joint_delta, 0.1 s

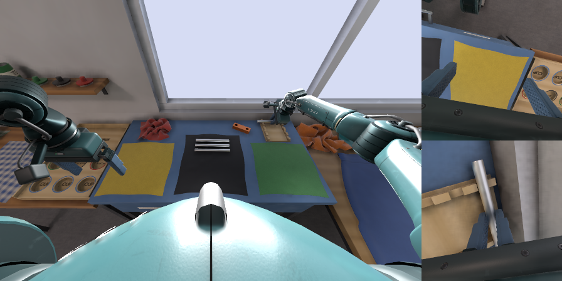R joints 71 33 -82 48 -107 54 -73, 680 -328 826, 42 0 -91, 91 0 42, 14. L joints -18 110 18 139 -78 75 -127, 293 296 989, 0 0 -100, 0 100 0, 110. Torso joints 395. Base. Head 0 49. Camera 107 0 1320, 66 0 -75, 0 -100 0

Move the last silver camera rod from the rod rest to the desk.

R507511499521497511510494 L501499499501500501500500 B500500500
